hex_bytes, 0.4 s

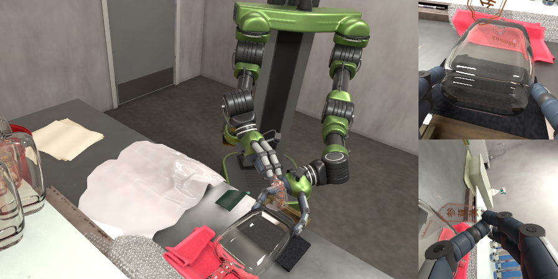R 187 459 565, 32 7 -94, -11 -99 -11, 0, tips 0 -5 146, 12 1 147, -12 5 148. L 222 598 559, -55 35 -76, -81 0 59, 103, tips 0 60 146, 12 -59 147, -12 -60 147. Camera 1403, 4 55 84, 100 -7 0

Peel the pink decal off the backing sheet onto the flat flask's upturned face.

800800800800800800FFF8008008008008008008008008008008008008008008004D7800800800800800800800800800
